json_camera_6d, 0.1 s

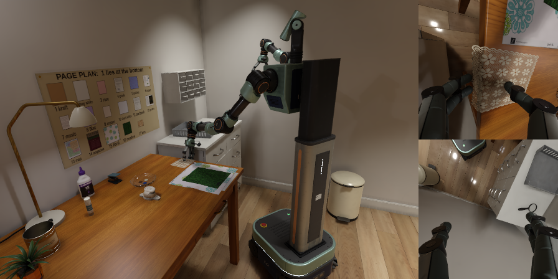R 435 -559 1879, -9 93 36, -100 -10 -1, 126, tips 0 -75 146, 12 74 147, -12 74 147. L -155 138 1560, -18 98 -4, -41 -11 -90, 55, tips 0 37 146, 12 -36 147, -12 -35 147. Base. Camera 640, -6 -94 -33
{"right": {"position": [0.435, -0.559, 1.879], "rotation": [-0.024, 0.362, -0.932, -0.995, -0.096, -0.012], "gripper": 0.126, "thumb": [0.000, -0.075, 0.146], "index": [0.012, 0.074, 0.147], "middle": [-0.012, 0.074, 0.147]}, "left": {"position": [-0.155, 0.138, 1.560], "rotation": [0.894, 0.146, -0.425, -0.412, -0.111, -0.904], "gripper": 0.055, "thumb": [0.000, 0.037, 0.146], "index": [0.012, -0.036, 0.147], "middle": [-0.012, -0.035, 0.147]}, "base": [0.000, 0.000, 0.000]}

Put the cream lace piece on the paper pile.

{"right": {"position": [0.435, -0.559, 1.878], "rotation": [-0.024, 0.363, -0.932, -0.995, -0.097, -0.012], "gripper": 0.126, "thumb": [0.000, -0.075, 0.146], "index": [0.012, 0.074, 0.147], "middle": [-0.012, 0.074, 0.147]}, "left": {"position": [-0.159, 0.144, 1.553], "rotation": [0.893, 0.146, -0.426, -0.412, -0.117, -0.903], "gripper": 0.056, "thumb": [0.000, 0.037, 0.146], "index": [0.012, -0.036, 0.147], "middle": [-0.012, -0.035, 0.146]}, "base": [0.000, 0.000, 0.000]}
